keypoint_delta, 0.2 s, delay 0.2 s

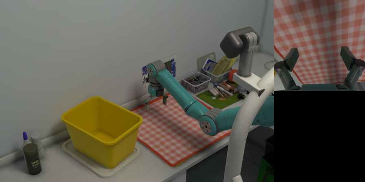R 79 1168 1692, 0 100 0, 89 0 46, 96. Camera 1260, -1 53 85, 100 2 0

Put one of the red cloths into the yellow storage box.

R517501494532500527462499488
